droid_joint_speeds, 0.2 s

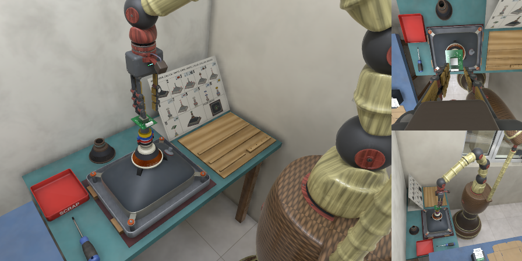R joints -14 10 26 87 0 57 24, 596 147 363, 1 0 -100, -17 -98 -1, 39. Torso joints 227. Base. Camera 81 609 834, 45 -63 -63, -79 -61 5

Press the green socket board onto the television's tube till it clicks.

[0.00, -0.53, 0.09, 0.52, 0.01, -0.07, -0.01, 0.40, 0.000, 0.000, 0.000, 0.00]
